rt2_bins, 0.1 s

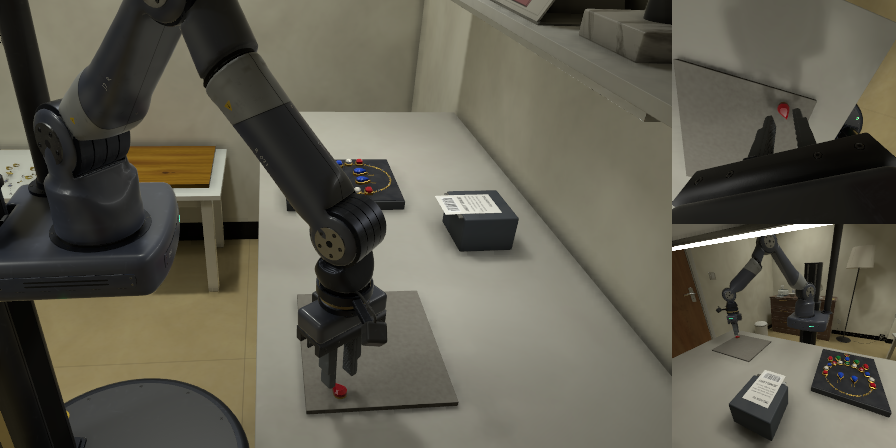R 432 -329 869, 0 0 -100, -84 -54 0, 27. Base. Camera 335 -870 1428, 13 85 -51, 99 -12 4

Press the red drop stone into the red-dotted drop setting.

0 128 128 127 128 128 128 192 128 128 128
